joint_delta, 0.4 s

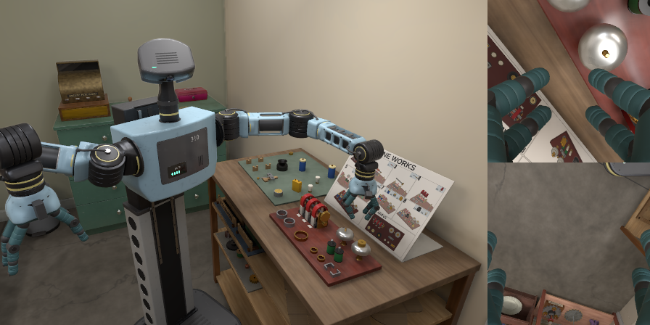R joints 61 126 -39 121 119 -103 -83, 250 -459 312, -1 1 -100, 0 100 1, 112, tips 19 -66 131, 19 66 131, -19 66 131, -19 -66 131. L joints 91 52 -93 71 -89 88 -126, 561 357 131, 1 0 -100, -83 -56 -1, 30, tips 18 23 131, 19 -23 131, -19 -23 131, -19 23 131. Torso joints 693. Base. Camera 905 -580 735, -62 67 -41, 74 67 -1

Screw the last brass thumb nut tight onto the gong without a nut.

R499499501499499500501500t500500500i500500500m500500500r500500500 L511562492537505506475499t500500500i500500500m500500500r500499500
